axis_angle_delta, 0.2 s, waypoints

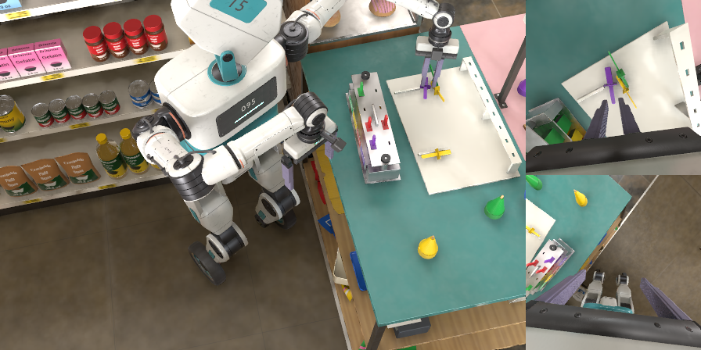R 373 14 367, 0 0 -100, 0 -100 0, 128. L 264 659 76, 14 -16 -98, 76 65 0, 25. Base. Camera 964 -540 1728, -42 29 -86, 64 76 -6

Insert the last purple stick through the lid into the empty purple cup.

right position: 0.0 0.0 0.0
left position: 0.2 -0.4 -2.1; rotation: 0.36 0.14 0.92 0.1
base: 0.0 0.0 0.0
